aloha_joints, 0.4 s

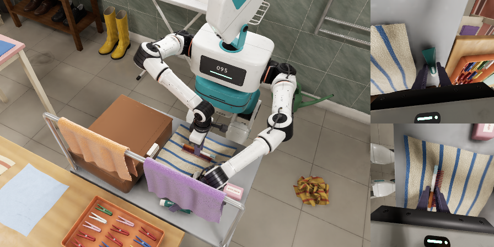R joints 114 4 -111 90 -64 73 -13, 419 33 24, 0 0 -100, 100 0 0, 19. L joints 98 14 -110 46 -52 58 -58, 681 50 22, 22 -46 -86, 97 20 14, 30. Torso joints 216. Base. Camera 1050 234 1066, -56 -24 -79, -44 90 4
[1.710, 0.245, -1.921, 0.800, -0.904, 1.017, -1.011, 0.24, 1.995, 0.074, -1.932, 1.563, -1.125, 1.273, -0.223, 0.15, 0.216, 0.000, 0.000, 0.000]

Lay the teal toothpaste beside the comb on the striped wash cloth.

[1.735, 0.259, -1.921, 0.835, -0.907, 1.023, -0.987, 0.22, 2.032, 0.083, -1.893, 1.545, -1.089, 1.329, -0.240, 0.15, 0.216, 0.000, 0.000, 0.000]
